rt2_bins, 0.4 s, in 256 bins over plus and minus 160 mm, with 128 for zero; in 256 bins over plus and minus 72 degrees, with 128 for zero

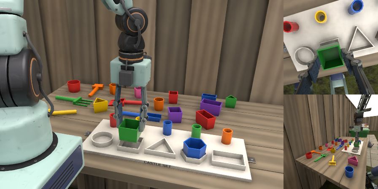R 282 -158 853, 0 1 -100, 0 -100 -1, 54. Base. Camera -315 -345 1202, 89 23 -39, 26 -97 1

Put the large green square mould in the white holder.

0 128 128 107 128 128 128 161 128 128 128
